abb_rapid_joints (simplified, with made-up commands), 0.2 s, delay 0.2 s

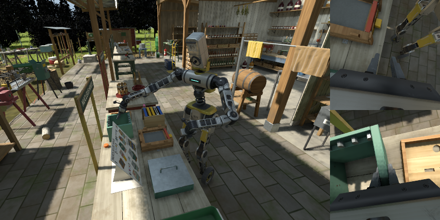R joints 50 42 -38 39 -135 52 19, 599 -539 114, 44 -23 -87, -47 -88 0, 18. L joints 47 41 -56 83 -86 87 -88, 420 157 149, -29 -50 -82, -87 50 0, 32. Torso joints 475. Base. Camera 1234 778 901, -62 -64 -46, -71 70 -1
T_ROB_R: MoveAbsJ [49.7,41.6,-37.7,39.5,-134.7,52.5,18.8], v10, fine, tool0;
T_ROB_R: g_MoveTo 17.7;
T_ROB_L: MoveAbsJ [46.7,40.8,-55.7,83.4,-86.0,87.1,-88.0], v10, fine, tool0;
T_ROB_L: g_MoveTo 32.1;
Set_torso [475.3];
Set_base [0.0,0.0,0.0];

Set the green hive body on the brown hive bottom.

T_ROB_R: MoveAbsJ [49.4,43.8,-37.7,44.3,-134.8,55.5,20.9], v100, fine, tool0;
T_ROB_R: g_MoveTo 0.2;
T_ROB_L: MoveAbsJ [46.6,41.1,-55.6,83.7,-86.0,87.0,-87.9], v10, fine, tool0;
